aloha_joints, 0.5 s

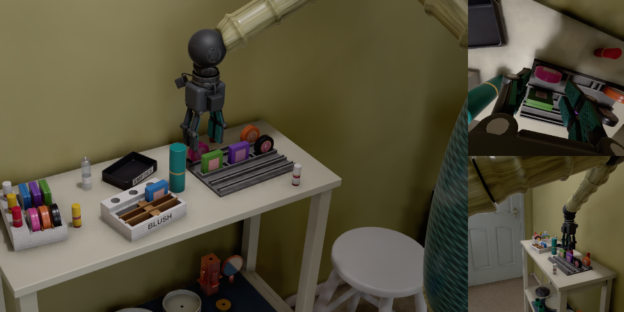R joints 115 29 49 96 111 62 76, 784 -123 84, 0 0 -100, -37 -93 0, 60. Torso joints 607. Base. Camera -4 1143 953, 41 -75 -52, -85 -52 6
[2.005, 0.507, 0.862, 1.679, 1.942, 1.079, 1.322, 0.54, 0.607, 0.000, 0.000, 0.000]

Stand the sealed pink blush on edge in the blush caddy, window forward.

[1.968, 0.496, 0.846, 1.670, 1.917, 1.041, 1.338, 0.54, 0.607, 0.000, 0.000, 0.000]
